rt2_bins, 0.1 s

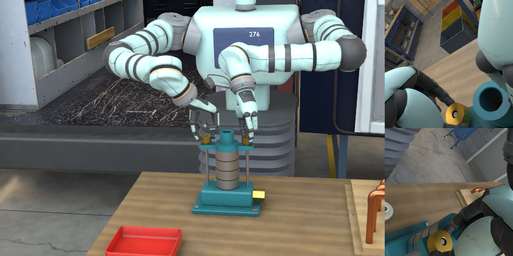R 505 -54 192, 0 0 -100, -47 88 0, 15, tips 13 20 105, 13 59 105, 6 36 62. L 504 51 193, 0 0 -100, -88 -47 0, 15, tips 13 -20 104, 12 -59 105, 5 -36 62. Base. Camera 1831 192 673, -93 -19 -32, -19 98 -4

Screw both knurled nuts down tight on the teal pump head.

0 128 128 128 128 128 126 225 128 130 128 128 128 128 128 128 128 128 128 128 128 128 124 221 128 128 128 128 130 128 128 128 128 128 128 128
